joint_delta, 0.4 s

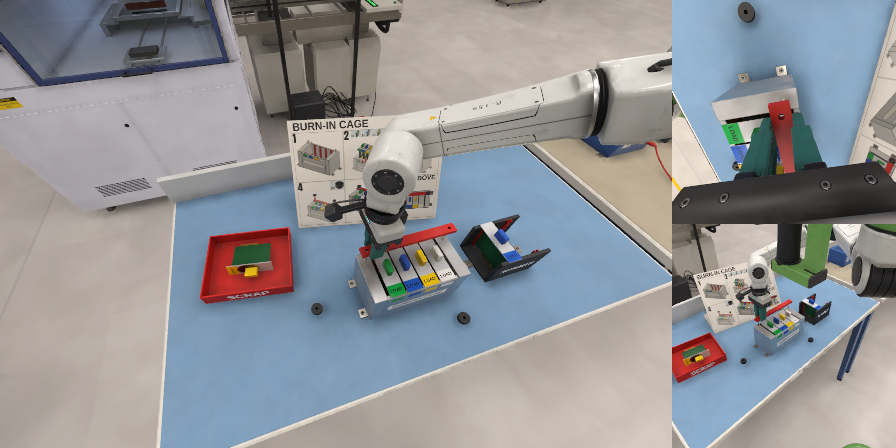R joints 46 93 -116 100 -92 64 -37, 765 11 169, 0 1 -100, 100 0 0, 21. Torso joints 617. Base. Camera 512 173 649, 56 -17 -81, -29 -96 0

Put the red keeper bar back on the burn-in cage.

R494487489489485491504489 B500500500
